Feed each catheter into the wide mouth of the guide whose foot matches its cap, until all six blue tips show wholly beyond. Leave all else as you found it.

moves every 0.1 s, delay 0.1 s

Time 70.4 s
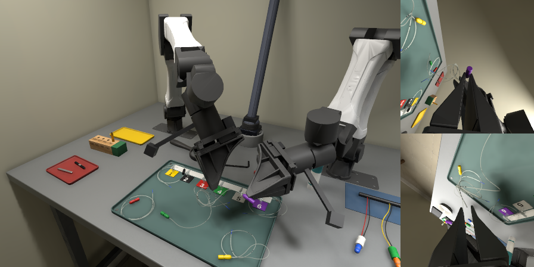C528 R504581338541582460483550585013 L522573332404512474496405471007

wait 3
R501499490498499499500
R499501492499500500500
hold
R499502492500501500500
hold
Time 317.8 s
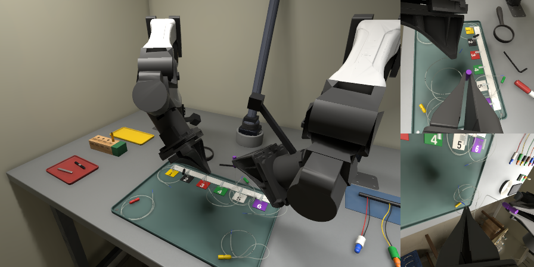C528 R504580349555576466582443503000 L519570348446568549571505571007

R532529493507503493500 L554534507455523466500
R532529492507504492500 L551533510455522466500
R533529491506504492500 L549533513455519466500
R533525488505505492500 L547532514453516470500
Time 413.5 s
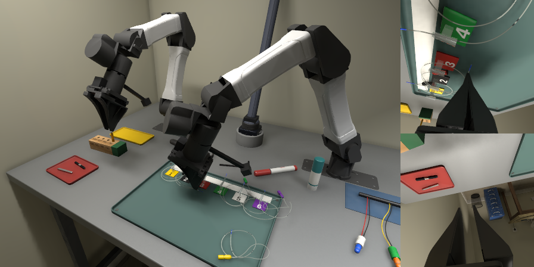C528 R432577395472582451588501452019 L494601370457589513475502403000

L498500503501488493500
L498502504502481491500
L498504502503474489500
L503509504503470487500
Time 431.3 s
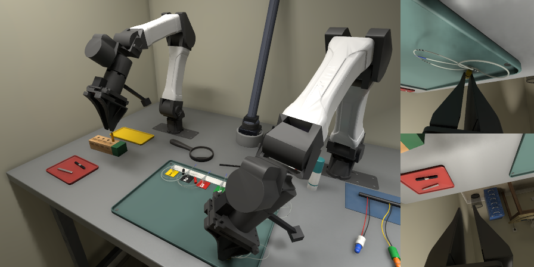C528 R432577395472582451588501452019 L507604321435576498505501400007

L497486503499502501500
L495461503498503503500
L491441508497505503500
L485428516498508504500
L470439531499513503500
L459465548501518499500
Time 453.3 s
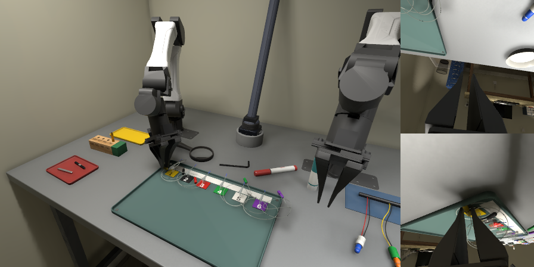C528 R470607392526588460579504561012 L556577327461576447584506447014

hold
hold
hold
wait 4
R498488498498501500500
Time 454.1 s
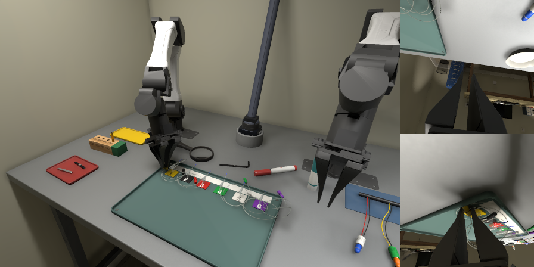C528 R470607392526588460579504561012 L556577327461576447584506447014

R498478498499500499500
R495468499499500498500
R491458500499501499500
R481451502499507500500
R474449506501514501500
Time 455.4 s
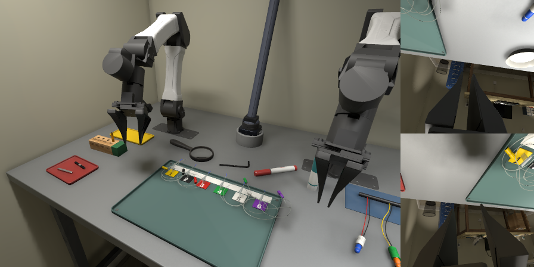C528 R448583389495586449600505498040 L556577327461576447584506447014

R475478490490529501500
R482481490491519502500
hold
hold
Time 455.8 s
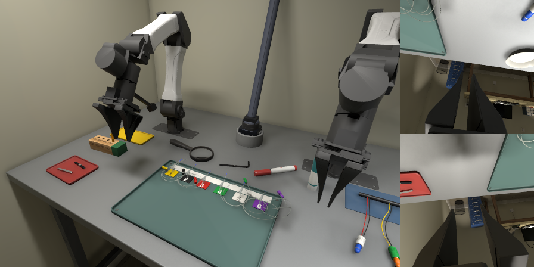C528 R442581389481584450595502468040 L556577327461576447584506447014

L507503504501498498526
hold
hold
hold
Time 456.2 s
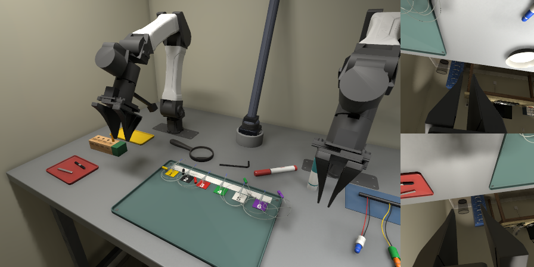C528 R442581389480584450594502465040 L556577327461576447584506447014

hold
hold
hold
hold
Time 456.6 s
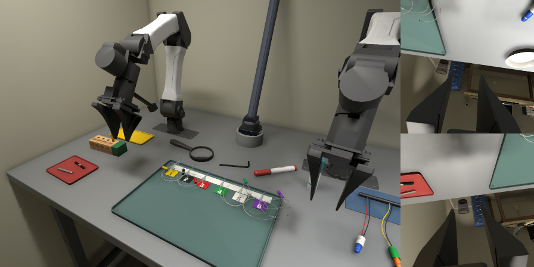C528 R442581389480584450593502464040 L556577327461576447584506447040

hold
hold
hold
hold
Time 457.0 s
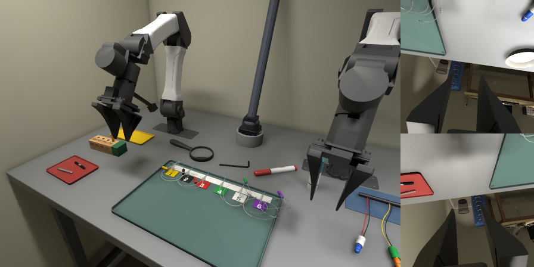C528 R442581389479584450593502464040 L556577327461576447584506447040

hold
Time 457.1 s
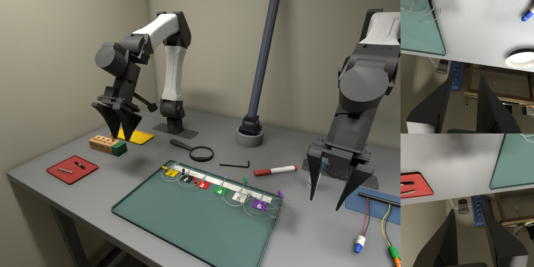C528 R442581389479584450593502464040 L556577327461576447584506447040

hold
hold
hold
L507503504
done
